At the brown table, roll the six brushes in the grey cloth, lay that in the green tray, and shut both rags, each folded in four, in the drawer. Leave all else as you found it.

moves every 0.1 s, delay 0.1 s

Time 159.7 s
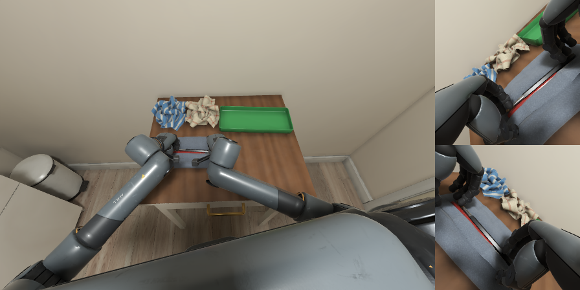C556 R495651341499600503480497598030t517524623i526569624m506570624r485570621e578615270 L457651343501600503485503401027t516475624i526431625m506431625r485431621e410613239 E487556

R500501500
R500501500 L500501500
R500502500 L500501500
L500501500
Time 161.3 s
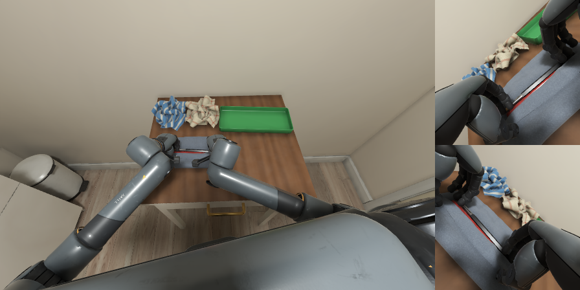C556 R495652341499600503480497598026t517525624i525568624m506568624r486567621e578615270 L457652343500600503485503401025t517474623i525432625m506432624r486434621e410613239 E487556

Rt500506499i500498500m500498500r500497500 Lt501493498i500504499m500502499r500503500
Rt500502500i500498500r500501500 L500501500t500501500i500499500m500501500r500501500
Rt500503500i500499500r500498500 Li500499501r500497500
Rt501507499i500497500m500498500r500498500 Li500498501
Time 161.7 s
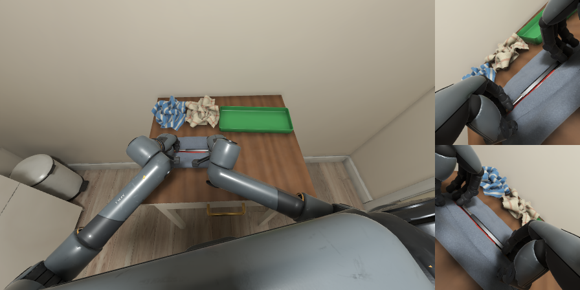C556 R495652341499600503480497598023t516528623i525568624m506567624r486566621e578615270 L457652343500600503485503401020t517470623i525434624m506434624r486436621e410613238 E487556

Rt501512497i500495499m500497499r500497500 L500501500t500503501
Rt501509498m500497499r500498500 Lt500501501
Rt501507498i500496499m500496499r500498500 Lt500498500i500502500m500502500r500502500
R500501500t501505499i500497500r500498500 Lt500495499i500503499m500501500r501506500
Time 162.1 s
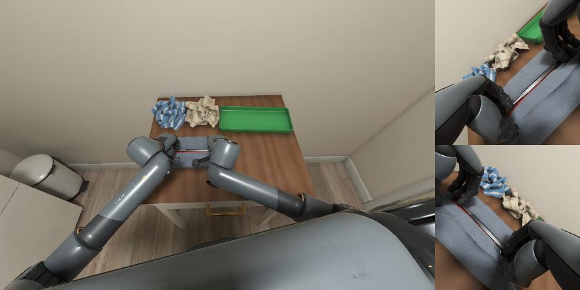C556 R495652341499600503480497598010t517537621i525564624m506564624r486563621e578615270 L457652343501600503485503401024t517474624i525433625m506434624r486433621e410613238 E487556

Ri500497500r500498500 Lt501491498i500506499m500502500r501506500
R500501500t500501500m500499500r500498500 Lt501488497i499507498m500503499
Rt500498501r500498500 Lt501493498i500504499m500502499r500502500
Rt499496502i500501501m500500501r500498500 L500501500t501498500m500501500r500502500
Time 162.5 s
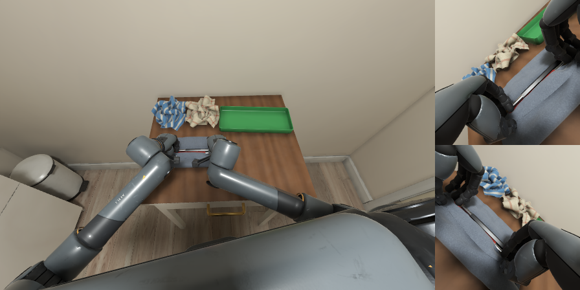C556 R495652341499600503480496598004t518541621i525561623m506561623r486560621e578615270 L457652344501600503485503401011t517465622i525438624m506437624r486440621e410613238 E487556

R500501501t499495502 Li500501500
R500501500r500498500
Rm500499500 Li500502500m500501500r500501500
Rt499496501r500501500 Lt500499500m500502500r500501500
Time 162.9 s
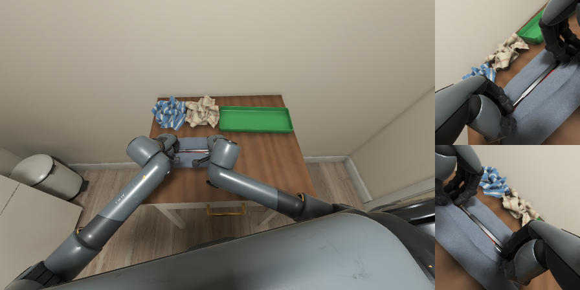C556 R495652341499600504480496598006t518539622i525562624m506561624r486558621e578615270 L457652343501600503485503401009t518464622i525439624m506437624r486441621e410613238 E487556

Rt499498501i500497500m500497500r500497500 Lt500497500i500503500r500501500
Rt499500501i500496500m500496500r500495500 Lt500498500i500502500r500501500
Ri500495500m500496500 Lm500501500r500502500
Rt500501501i500495500m500496500r500495500 L500501500t500499500i500502500m500502500r500502500
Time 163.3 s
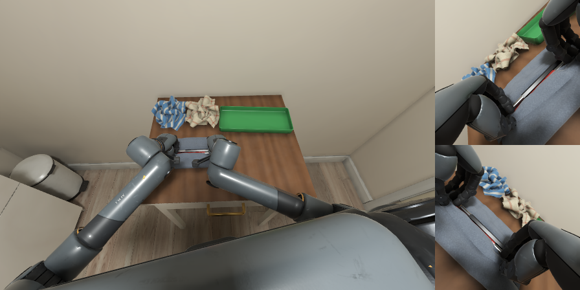C556 R495652341499600503480496598004t517539622i525560625m506559624r487555621e578615270 L457652343501600503485503401006t518462622i525441624m506439624r486442621e410613238 E487556

Rt500501501i499495500m500496500r500495500 Lr500502500
Rt500502501i499494500m500496501r500495500 Li500503500
Rt500503500i499493499m500496500 Lt500498499i500503499r500502500
Rt500504500i499491498m500495500 Lm500501500
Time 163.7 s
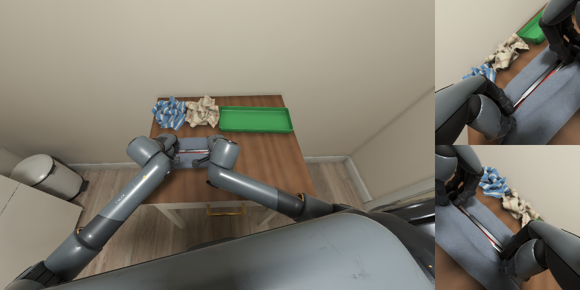C556 R495652341499600504480496598000t517540624i524556626m506553625r487548621e578615270 L457652344501600503485503401004t518462622i524442624m506441624r487445621e410613238 E487556

R501502500t500505500i500496499m500495500
R501501499t500506500 Lt500499500m500501500
Rt501506498i499493498m500498499
Rt501511496i499489497m500496498
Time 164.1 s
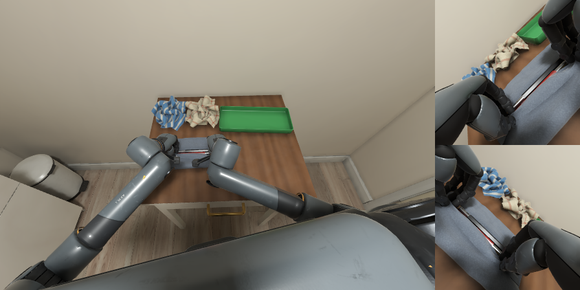C556 R495652341499600504480496598000t517542625i524554626m506550626r487547621e578615270 L457652343501600503485503401002t518461622i524443624m506441624r487446621e410613238 E487556

R500502500t502516494i499486495m500494497
Li500502500
L500500500
Lt500499500
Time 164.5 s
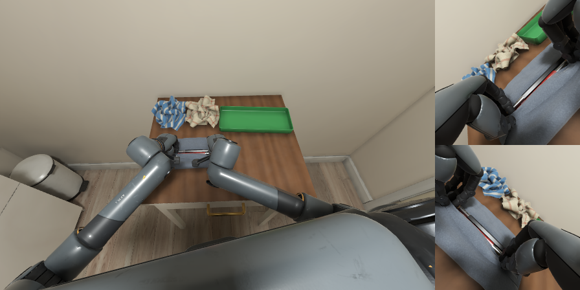C556 R495652341499600504480496598000t516544624i524551625m506549625r487547621e578615270 L457652343501600503485503401002t518461622i524443624m506442624r487446621e410613238 E487556

L500501500i500502499m500501500
Lr500501500
R500501499
hold
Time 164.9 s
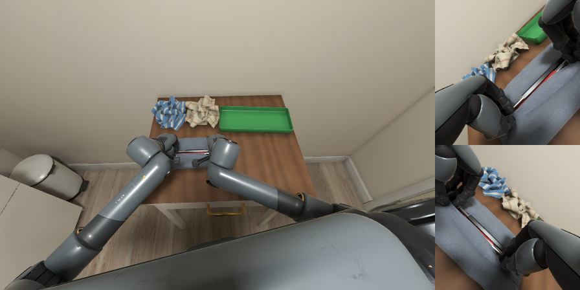C556 R495652341499600504480496598000t516544624i524551625m506549625r487547621e578615270 L457652343501600503485503401001t518460622i524443624m506442624r487446621e410613238 E487556

Lt500499500i500502500
hold
hold
Lt500498500i500503499m500501500
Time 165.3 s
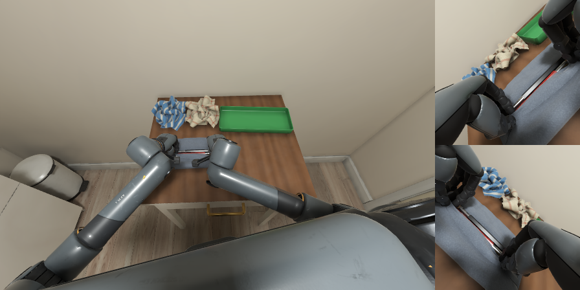C556 R495652341499600504480496598000t516544624i524551625m506549625r487547621e578615270 L457652343501600503485503401001t518460622i524443624m506442624r487447621e410613238 E487556

L500500500r500501500
R500500500 L500499500
R500498499 L500497500t500498499i500503499m500501499
R500496499 L500495499r500501500
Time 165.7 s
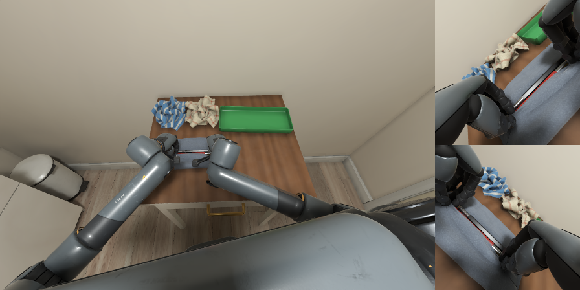C556 R495652341499600503480496598000t516544624i524551625m506549625r487547621e578615270 L457652343501600503485503401000t518460622i524444624m506443624r487448621e410613238 E487556

R500494499 L500493499t500497499i500504499m500502500
R500493499 L500493499t500496499m500501500
R500493499500499500500 L500493499t500495499i500504499m500501500
R500494499 L500494499t501493498i500505498m500501499
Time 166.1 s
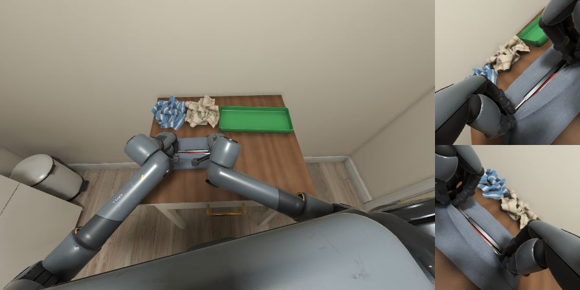C556 R495649340499600503480497598000t516544624i524551625m506549625r487547621e578615270 L457649343500600503485503401000t517460622i524444624m506445624r487449621e410613238 E487556

R500496499 L500495500t501492497i500506498m500502499
R500497499t501499500i500498499m500501499r500502500 L500496500t501492497i499507498
Ri500500499m500502499r500504500 Lt501491497
hold
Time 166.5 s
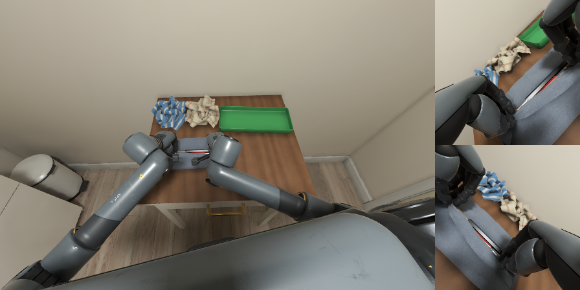C556 R495647340499600503479496598000t516543624i524552625m506550625r487548621e578615270 L457647343500600503485503401000t517459622i524444625m506446623r487449621e409612239 E487556

Lm500501500r500501500
Rt501501499i500497499
Rt501502499 Li499508497
Ri500496499
Rm500499500
Rt500502499i500497499
Rt500501499
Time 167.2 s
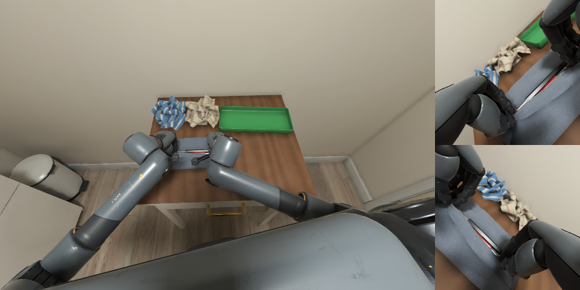C556 R495647340499600503479497598000t516543623i524553625m506551625r487551621e578615270 L457647343500600503485503401000t517459622i524444625m506446623r487450621e409612239 E487556

hold
Rt500502499
hold
Rt500497500i500503500m500505500r500505501
Rt500485501i501515502m500517502r499515501
R499501500t500475501i502520501m500524501r498520501
R498502499t500477500i502521499m500518499r498520499
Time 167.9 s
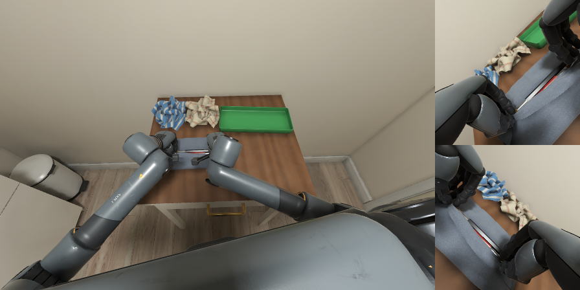C556 R495647340499600503479497598011t516534623i525562626m506562626r486561622e578615270 L457647343500600503485503401000t517459622i524444625m506446623r487450621e409612239 E487556

R498503499i501512499m500511499r499512499
R498503499
R499503499t500499500
R499503500
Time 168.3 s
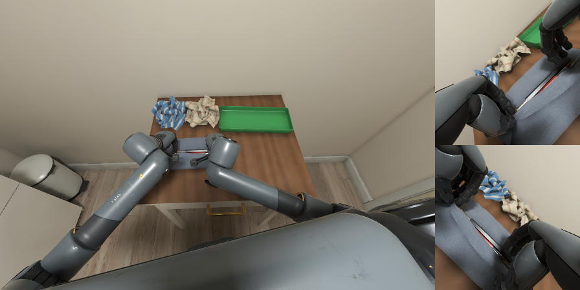C556 R494648340499600503479497598045t516516623i526577625m506577625r485577621e578615270 L457647343500600503485503401000t517459622i524444625m506446623r487450621e409612239 E487556

R500503500t501501500i500500499
R500502500
R500503500
R500503500
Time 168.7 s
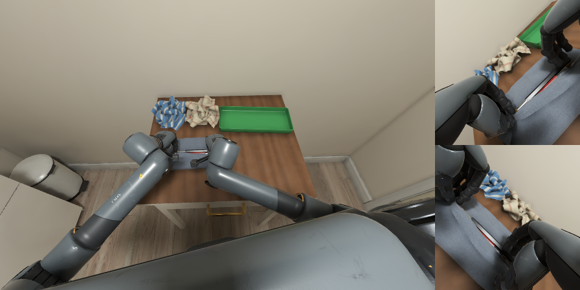C556 R494650340499600503479497598044t517516623i526577625m506577625r485577621e578616269 L457647343500600503485503401000t517459622i524444625m506446623r487450621e409612238 E487556

R500503500500501499500
R500502500
R500501500
R500501500
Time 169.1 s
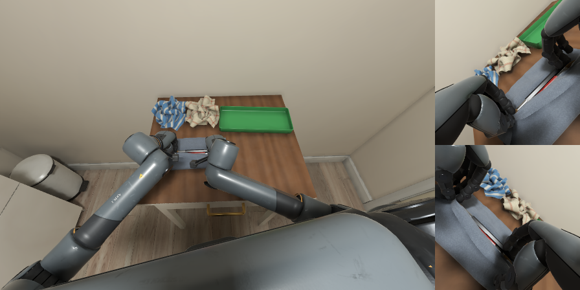C556 R494651340500600503480497598044t517516623i526577624m506577625r485577621e577616269 L457647343500600503485503401000t517459622i524444625m506446623r487450621e409612239 E487556

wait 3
R500500500
R500501500
R500502500
R500502500
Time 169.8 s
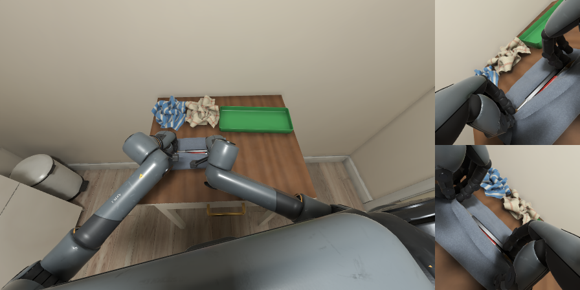C556 R494651340500600503480497598044t517516623i526577624m506577625r485577621e577616269 L457647343500600503485503401000t517459622i524444625m506446623r487450621e409612239 E487556

R500502500
R500502500
R500502500
R500502500
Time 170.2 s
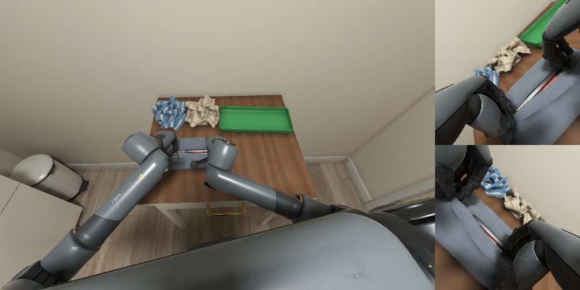C556 R494652340500600503480497598044t517516623i526577624m506577625r485577621e577616269 L457647343500600503485503401000t517459622i524444625m506446623r487450621e409612239 E487556

R500502499
Rt500500501m500501500
hold
hold
